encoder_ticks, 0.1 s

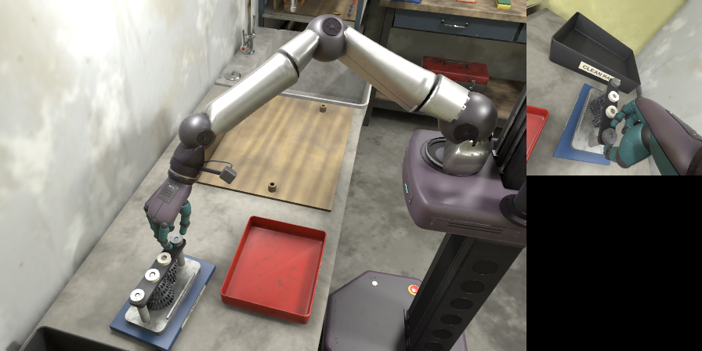R joints 11 70 60 69 -42 37 -28, 643 294 991, 0 0 -100, 42 91 0, 18, tips 12 23 124, 17 70 125, 6 44 73, -10 41 64, -21 40 58. Torso joints 772. Base. Camera 357 810 1697, 13 -72 -68, -98 -20 1
2174,2842,2736,2837,1569,2470,1731,18,12,23,124,17,70,125,6,44,73,-10,41,64,-21,40,58,772,0,0,2048

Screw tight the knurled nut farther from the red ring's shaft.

2175,2840,2737,2837,1570,2472,1731,19,15,23,124,15,71,125,6,44,74,-10,40,66,-21,39,59,772,0,0,2048
